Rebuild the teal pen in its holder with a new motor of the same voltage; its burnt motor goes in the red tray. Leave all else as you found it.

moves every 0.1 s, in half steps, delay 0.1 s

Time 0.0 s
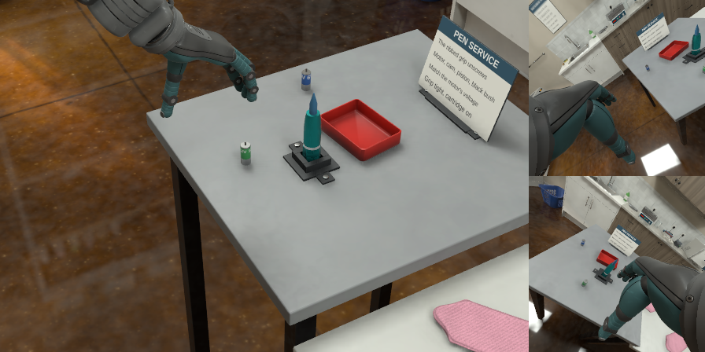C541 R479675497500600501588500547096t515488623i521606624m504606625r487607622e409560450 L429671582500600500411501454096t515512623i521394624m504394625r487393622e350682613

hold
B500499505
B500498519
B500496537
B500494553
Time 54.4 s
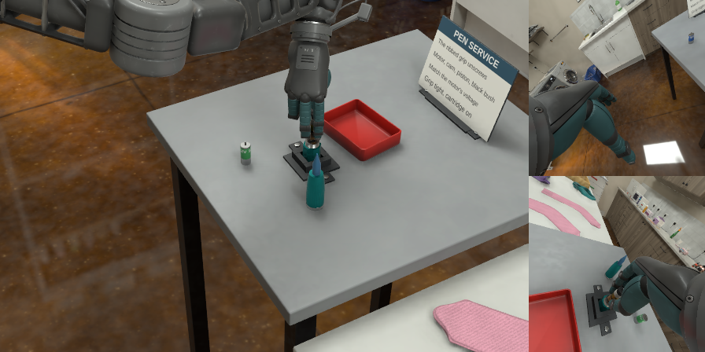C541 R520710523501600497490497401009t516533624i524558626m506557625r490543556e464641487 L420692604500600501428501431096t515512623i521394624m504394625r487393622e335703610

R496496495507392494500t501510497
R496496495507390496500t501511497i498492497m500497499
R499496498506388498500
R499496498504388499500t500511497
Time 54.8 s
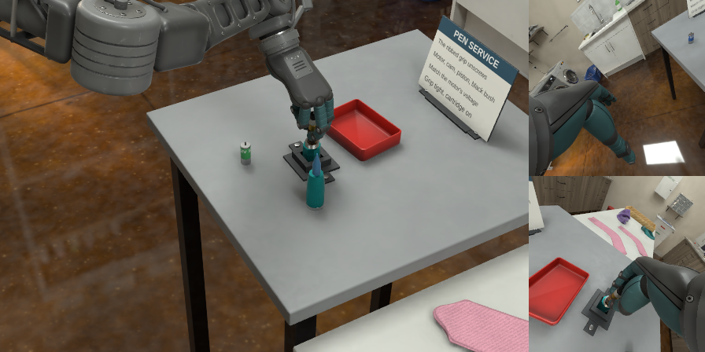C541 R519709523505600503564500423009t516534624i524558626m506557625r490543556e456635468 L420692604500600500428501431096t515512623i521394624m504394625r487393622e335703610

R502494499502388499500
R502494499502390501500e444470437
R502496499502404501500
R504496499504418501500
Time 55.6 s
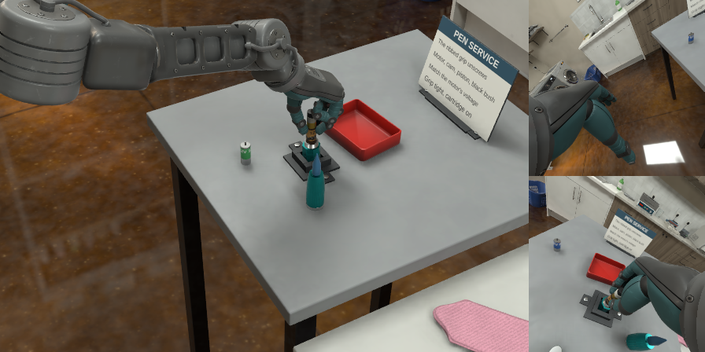C541 R519707523497600507590500543009t515534624i524558626m506557625r490543556e439625450 L420692604500600501428501431096t515512623i521394624m504394625r487393622e335703610

R502498499500446500500
R502498501500446500500
R501498502500442500500
R501498502500440500500
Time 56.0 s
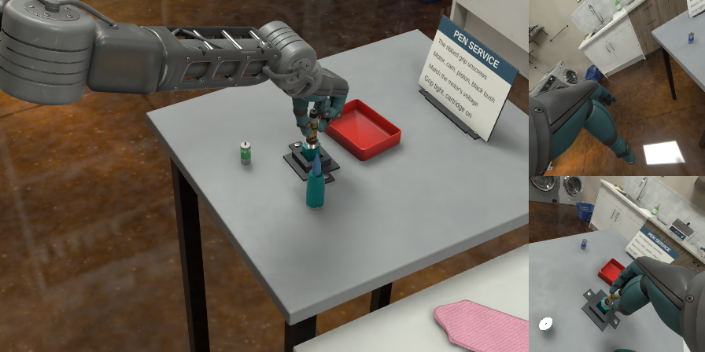C541 R520707522495600505567500574009t515534624i524558626m506557625r490543556e440626451 L419692604500600501428501431096t515512623i521394624m504394625r487393622e335703610

R501498502500438500500
R501496502502424499500
R501496502502408499500
R501496504500396500500
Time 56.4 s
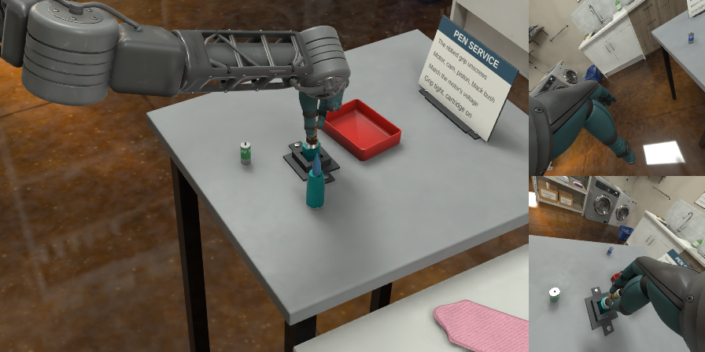C541 R520707522493600502522499598009t515534624i524558626m506557625r490543556e445629456 L419692604500600501428501431096t515512623i521394624m504394625r487393622e336703610

R499498504500390500500
R499498504500386500500
R499498502498386501500e557522608
R499498502498386501500
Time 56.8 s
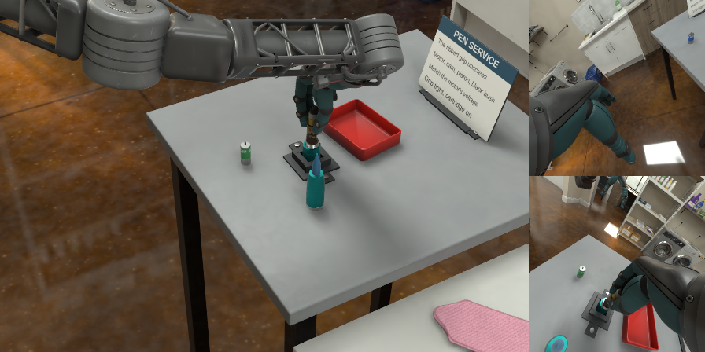C541 R520706523494600498445499583009t515534624i524558626m506557625r490543556e458636472 L420692604500600501428501431096t515512623i521394624m504394625r487393622e335703610

R498496501498388501500
R498498499498406501500
R499500498498432499500
R499500498498462499500
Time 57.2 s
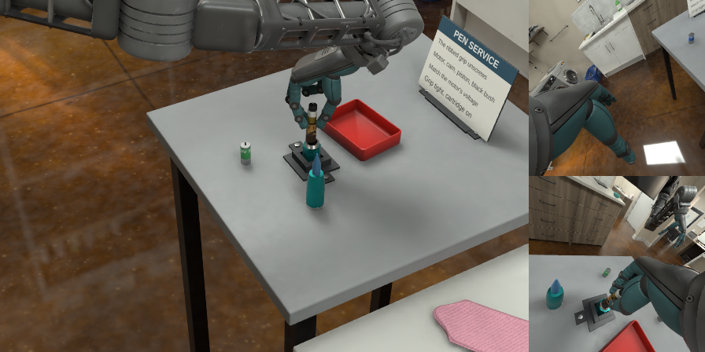C541 R519706523498600494402499520009t515534624i524558626m506557625r490543556e467639493 L419692604500600501428501431096t515512623i521394624m504394625r487393622e335703610

R499500498498484501500
hold
hold
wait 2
Rt500512496
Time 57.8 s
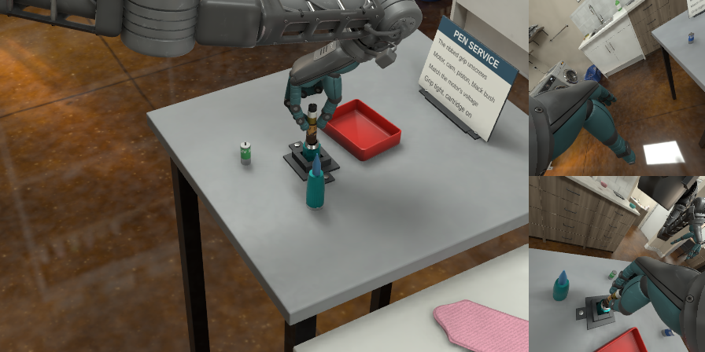C541 R519706523498600493401499513009t515534624i524558626m506557625r490543556e467639494 L420692604500600501428501431096t515512623i521394624m504394625r487393622e335703610

hold
hold
R502490501499504498500
R506480505500512500500t501507498i499494498m500498499
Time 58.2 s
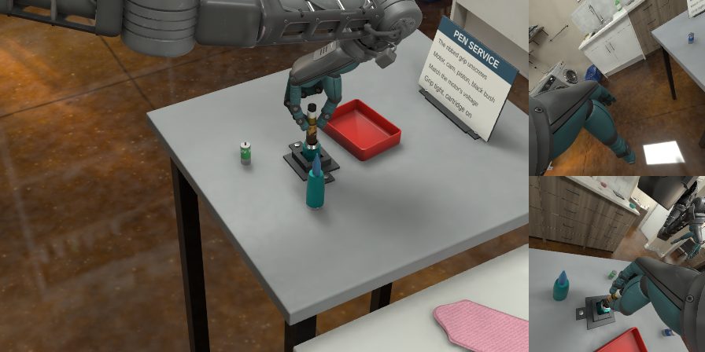C541 R519706523498600493401499514009t514534624i524558626m506558625r490543556e467638494 L420692604500600501428501431096t515512623i521394624m504394625r487393622e335703610

R514482511500534500500
R524492518500556500500e504498513
R527500521502568499500t502508498
R529504521502572499500
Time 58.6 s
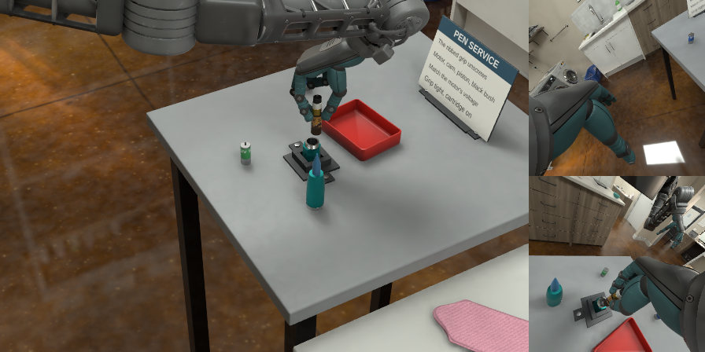C541 R522703525496600494407499536009t514534624i524558626m506558625r490543556e467638495 L420692604500600501428501431096t515512623i521394624m504394625r487393622e335703610

R528506519502574499500t502510497i498493498m500497499
R529504521502574499500t502511497m500496499
R528504523504572499500i498492498
R528504523504572499500i498492497
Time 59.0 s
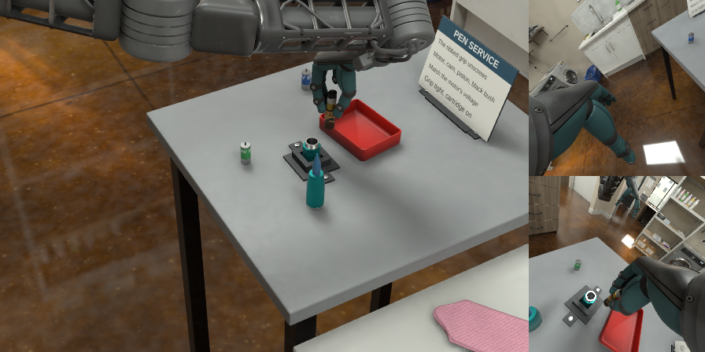C541 R529704531494600498444498583009t514534624i524558626m506558625r490543556e465639489 L420692604500600501428501431096t515512623i521394624m504394625r487393622e335703610

R527504521501574498500e483486442
R527504521501574498500
R527504521501572498500
R526506524501572498500
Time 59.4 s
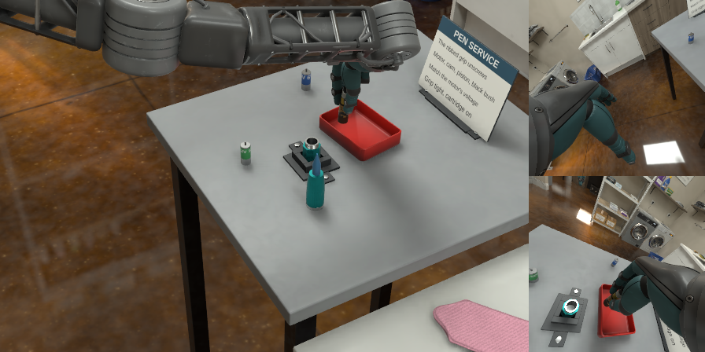C541 R534705535495600502488498599009t514534624i524558626m506558626r490543556e462637481 L420692604500600501428501431096t515512623i521394624m504394625r487393622e335703610

R526504524501572498500
R523506522501566498500
R515512516501546498500
R507518508501524498500t503512496
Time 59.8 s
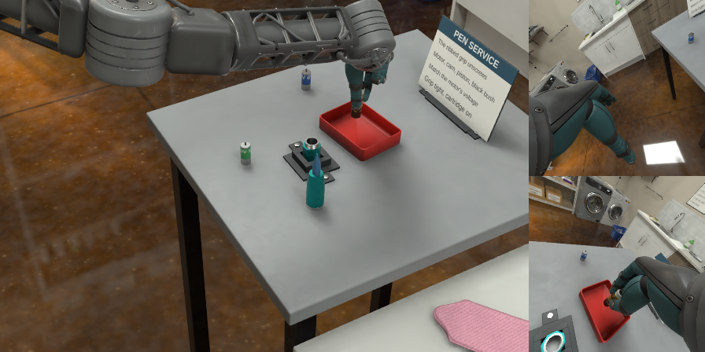C541 R540706540497600505543497590009t514534624i524558626m506558626r490543556e458635473 L420692604500600501428501431096t515512623i521394624m504394625r487393622e335703610

Rt503510497i499493498m500497499
Rt503508498i499494498m500498499
R500500500t502508498
hold
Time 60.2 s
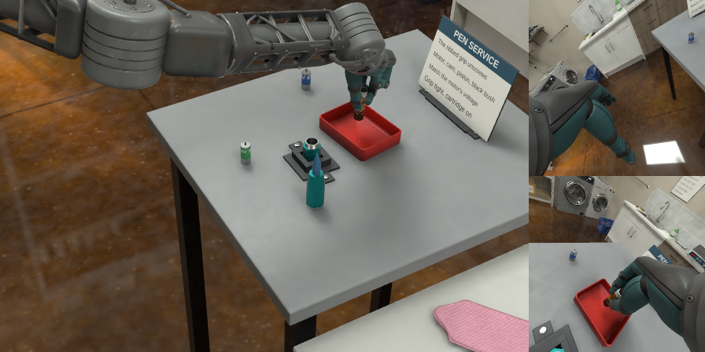C541 R541708541498600505548496588009t515534624i524558626m506558626r490543556e458636472 L420692604500600501428501431096t515512623i521394624m504394625r487393622e335703610

hold
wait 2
Rt502509497
Ri499493498
Rm500497499
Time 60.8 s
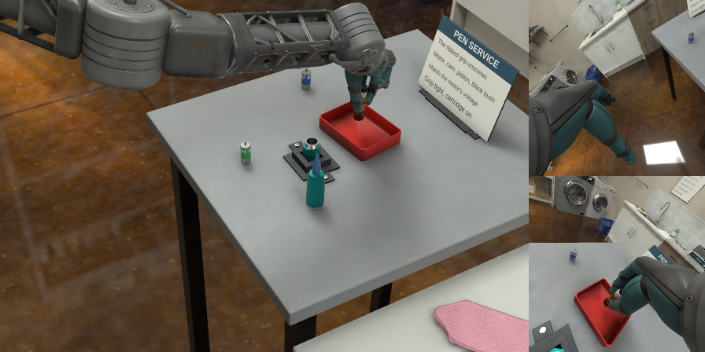C541 R541708541499600505548496588009t515534624i524558626m506558625r490543556e458636472 L420692604500600501428501431096t515512623i521394624m504394625r487393622e335703610

Rt501509497
R502500499t501510497i498492497
R502510499499500498500
R500520500499500496500t502510497
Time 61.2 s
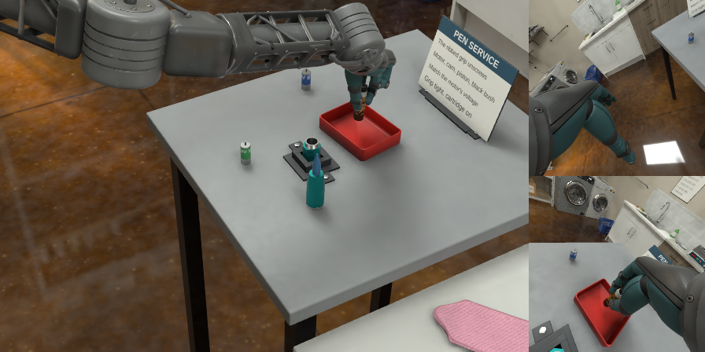C541 R541708541499600505548496588009t515534624i525558626m506558626r490543556e458636472 L420692604500600501428501431096t515512623i521394624m504394625r487393622e335703610

R498532499499500496500m500496498
R499536498498500494500t502511497
R499530498
R500518500
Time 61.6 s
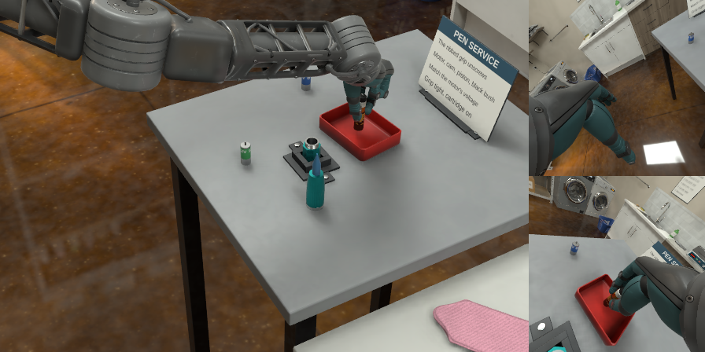C541 R541714540502600504548496588009t515534624i525558626m506557625r490543556e458637473 L419692604500600501428501431096t515512623i521394624m504394625r487393622e335703610

R502508499
R502502499
hold
hold
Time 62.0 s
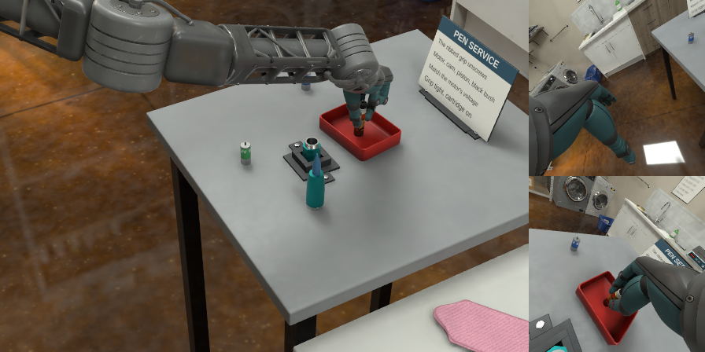C541 R541717540502600504548495588009t515534624i525557626m507557625r490543556e459638473 L420692604500600501428501431096t515512623i521394624m504394625r487393622e335703610

R500502500500502500500t501506499i499496499m500498500
R500500500500504500500t501500500i500499500m500499500
R500500500500504500500t500498500i500502500m500502500
R500498500500504500500t500496500i500504500m500504500
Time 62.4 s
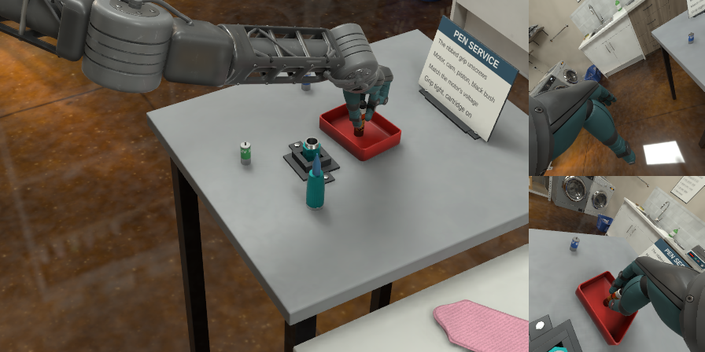C541 R541717540502600504549495587010t515533624i525558626m507558626r490543556e458638473 L420692604500600501428501431096t515512623i521394624m504394625r487393622e335703610

R500488500t500492499i500511499m500511499r500499502
R500474500t500492500i499510499r500498506
R498454501t500497500i499506500m500506500r500497507
R494442500i499501500r500498507
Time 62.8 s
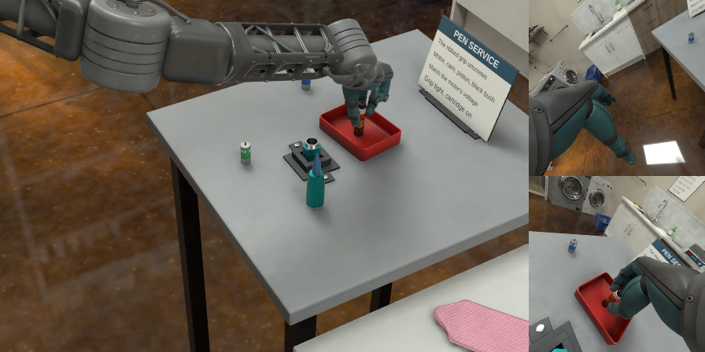C541 R541713540502600504551495586028t515525624i524568625m507567625r490542560e458636471 L420692604500600501428501431096t515512623i521394624m504394625r487393622e335703610

R477446492
R455464482498502501500r500500503
R427488472
R404506466501502502500
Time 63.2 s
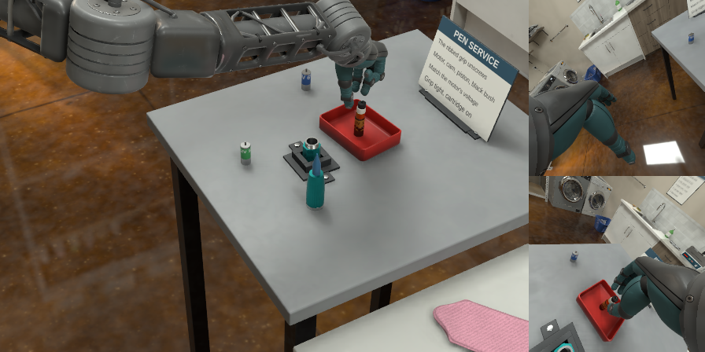C541 R536704539503600504551496586027t515526624i524568625m507568625r490540565e454633465 L420692604500600501428501431096t515512623i521394624m504394625r487393622e335703610

R391516461501504502500e433478428 Le502500499
R388518458
R388518460501502502500
R393518461501502502500
